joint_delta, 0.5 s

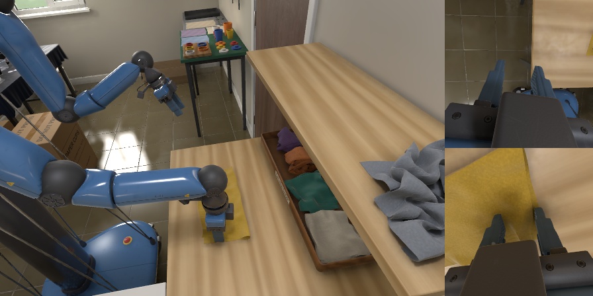R joints -1 26 58 1 -84 13, 585 -201 17, 0 2 -100, -20 -98 -2, 45. L joints 13 -1 118 9 -94 -20, 493 276 165, 41 -6 -91, -16 -99 0, 40. Torso joints 736. Base. Camera 590 -596 668, 5 76 -65, 99 -13 -8

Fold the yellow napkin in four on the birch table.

R500500497500503500497 L500500499500501500500 B500500500
